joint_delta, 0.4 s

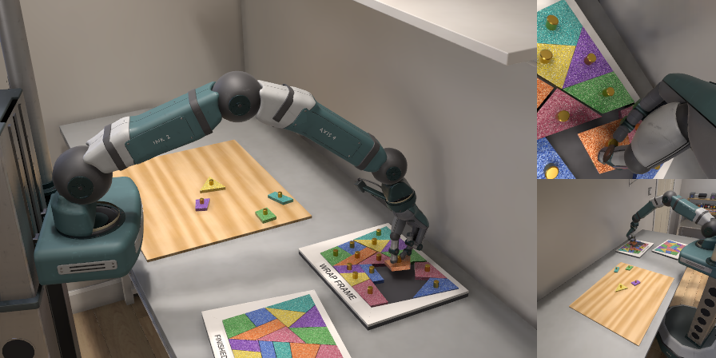R joints -1 60 66 33 -27, 724 14 50, -23 -28 -93, 87 38 -32, 6, tips 20 20 125, 19 42 117, 5 40 64. Torso joints 628. Base. Camera 302 -1335 985, 8 88 -46, 99 -11 -4

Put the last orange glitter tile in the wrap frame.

R496502510482472494t500503500i500498499m500500500 B500500500
